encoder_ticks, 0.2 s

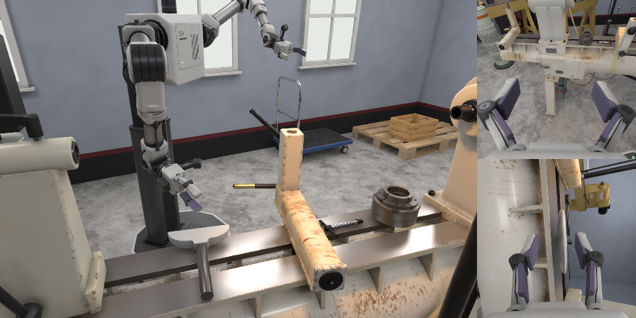R joints 88 50 110 -24 96 -88, 440 -569 930, 87 -43 -25, 15 -25 96, 52. L joints 152 55 132 112 -29 -19, 536 270 1230, 74 -62 -26, -66 -74 -11, 96. Torso joints 813. Camera 808 -1201 1382, -32 85 -41, 94 35 -1
3050,2619,3305,1775,3144,1042,52,3779,2678,3546,3324,1716,1828,96,813

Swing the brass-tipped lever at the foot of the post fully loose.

3129,2571,3426,1862,3101,1044,52,3781,2680,3547,3324,1718,1828,96,813
